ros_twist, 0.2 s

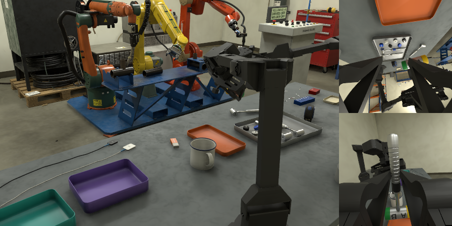R 433 20 305, -4 99 10, 100 4 -5, 15. L 388 106 219, -2 -65 -76, 95 -25 19, 46. Camera -165 997 582, 64 -66 -39, -72 -70 1

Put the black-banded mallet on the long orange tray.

right_twist: {linear: {x: 0.000, y: 0.000, z: 0.000}, angular: {x: 0.00, y: 0.00, z: 0.00}}
right_gripper: {position: 0.005}
left_twist: {linear: {x: 0.099, y: 0.007, z: 0.180}, angular: {x: -1.01, y: 0.95, z: 0.91}}
left_gripper: {position: 0.046}
